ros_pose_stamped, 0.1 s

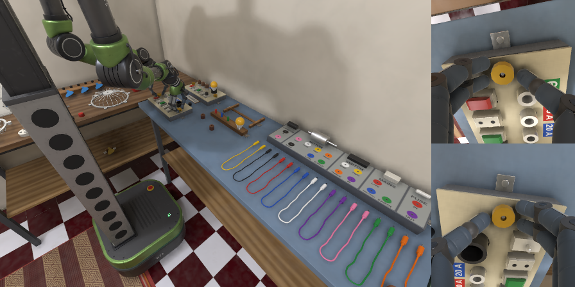R 419 43 851, -5 -1 -100, -97 -24 5, 28, tips 0 -23 145, 12 22 146, -12 22 147. L 419 277 850, -5 1 -100, 96 -26 -5, 29, tips 0 24 145, 12 -23 147, -12 -22 147. Base. Camera -31 -824 1413, 48 59 -65, 77 -64 0
right_pose: {position: {x: 0.4192, y: 0.0428, z: 0.8507}, orientation: {x: 0.789, y: -0.614, z: -0.015, w: 0.018}}
right_gripper: {position: 0.0283}
right_thumb: {thumb_x: 0.0000, thumb_y: -0.0231, thumb_z: 0.1453}
right_index: {index_x: 0.0115, index_y: 0.0222, index_z: 0.1463}
right_middle: {middle_x: -0.0115, middle_y: 0.0224, middle_z: 0.1467}
left_pose: {position: {x: 0.4185, y: 0.2769, z: 0.8502}, orientation: {x: -0.793, y: -0.608, z: 0.018, w: 0.018}}
left_gripper: {position: 0.0293}
left_thumb: {thumb_x: 0.0000, thumb_y: 0.0239, thumb_z: 0.1450}
left_index: {index_x: 0.0115, index_y: -0.0227, index_z: 0.1467}
left_middle: {middle_x: -0.0115, middle_y: -0.0224, middle_z: 0.1465}
base: {forward: 0.0000, left: 0.0000, turn_left: 0.000}

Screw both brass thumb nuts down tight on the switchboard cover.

right_pose: {position: {x: 0.4193, y: 0.0429, z: 0.8508}, orientation: {x: 0.789, y: -0.614, z: -0.015, w: 0.018}}
right_gripper: {position: 0.0266}
right_thumb: {thumb_x: 0.0000, thumb_y: -0.0212, thumb_z: 0.1453}
right_index: {index_x: 0.0115, index_y: 0.0203, index_z: 0.1463}
right_middle: {middle_x: -0.0115, middle_y: 0.0200, middle_z: 0.1467}
left_pose: {position: {x: 0.4182, y: 0.2767, z: 0.8498}, orientation: {x: -0.793, y: -0.608, z: 0.017, w: 0.019}}
left_gripper: {position: 0.0277}
left_thumb: {thumb_x: 0.0000, thumb_y: 0.0225, thumb_z: 0.1455}
left_index: {index_x: 0.0115, index_y: -0.0201, index_z: 0.1468}
left_middle: {middle_x: -0.0115, middle_y: -0.0204, middle_z: 0.1465}
base: {forward: 0.0000, left: -0.0001, turn_left: 0.000}
